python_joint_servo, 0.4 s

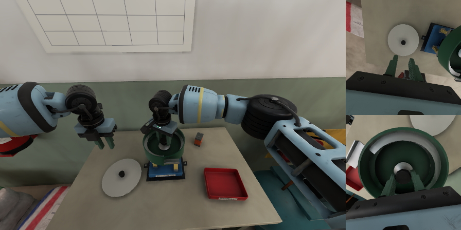R joints 103 6 -95 79 -88 86 104, 475 21 206, 1 -1 -100, 53 85 0, 38. L joints 113 52 -99 112 -83 88 -120, 422 245 252, 0 0 -100, 0 -100 0, 30. Torso joints 504. Base. Camera 118 -4 623, 80 -4 -60, -4 -100 0
right.servo_j([1.794, 0.113, -1.656, 1.372, -1.532, 1.503, 1.818])
right.gripper.move(0.038)
left.servo_j([1.970, 0.904, -1.729, 1.960, -1.451, 1.531, -2.098])
left.gripper.move(0.030)
torso.move(0.504)
base.move(0.000, 0.000, 0.000)

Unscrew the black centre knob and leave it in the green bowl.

right.servo_j([1.782, 0.120, -1.638, 1.376, -1.539, 1.514, 0.924])
right.gripper.move(0.029)
left.servo_j([1.970, 0.903, -1.729, 1.960, -1.451, 1.531, -2.097])
